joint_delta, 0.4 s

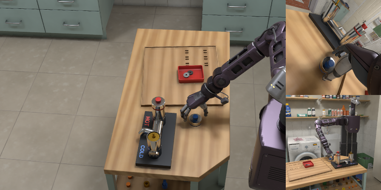R joints 84 85 -130 104 95 -10 -23, 373 -357 36, 0 0 -100, 86 50 0, 72, tips 13 -3 104, 20 81 105, 5 82 106, -9 33 56, -18 33 50. Torso joints 762. Base. Camera 118 745 1319, 27 -64 -72, -94 -34 -6

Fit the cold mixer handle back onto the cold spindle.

R357477613468546527447501t500500500i500500500m500501499r500500500l500500500 T501 B500500500
